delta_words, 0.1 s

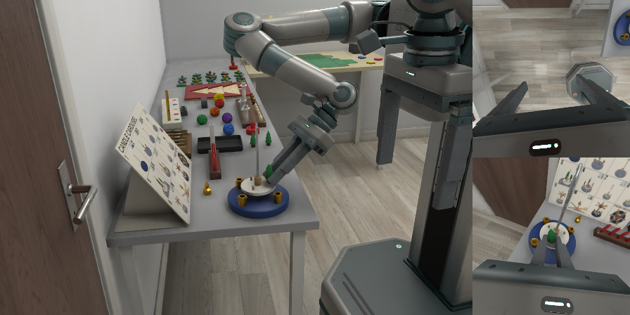R 67 467 883, -69 69 -21, -32 -3 95, 21. L 243 281 518, 0 100 0, -22 0 97, 128. Base. Camera 541, -2 42 91, 100 4 0

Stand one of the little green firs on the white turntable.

R down 9 close 21 L right 0 tipaway 0 B500500500
